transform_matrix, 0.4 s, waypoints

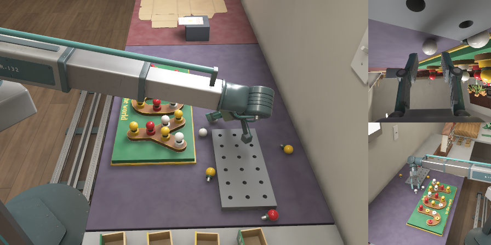R 554 -486 803, 19 69 -70, -96 26 0, 39. Base. Camera -62 -899 1457, 54 49 -69, 67 -74 0
matrix: -0.187 -0.964 0.187 0.554 -0.678 0.264 0.686 -0.486 -0.711 0.001 -0.703 0.803; gripper: 0.039
base: 0.000 0.000 0.000

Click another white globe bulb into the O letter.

matrix: -0.186 -0.965 0.187 0.556 -0.679 0.264 0.685 -0.479 -0.710 0.000 -0.704 0.782
